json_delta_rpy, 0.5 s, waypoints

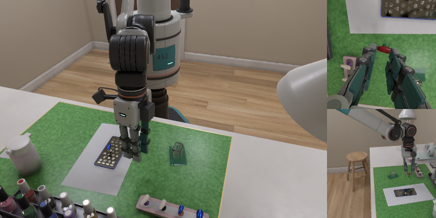R 734 -378 91, 5 -5 -100, -60 80 -7, 24. Camera 1172 -508 545, -73 35 -59, 44 90 -2

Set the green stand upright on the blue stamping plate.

{"arm": {"position": {"x": -50.3, "y": -51.0, "z": -35.8}, "rotation": {"roll": -0.6, "pitch": -0.3, "yaw": -2.2}, "grip": 0.17}}
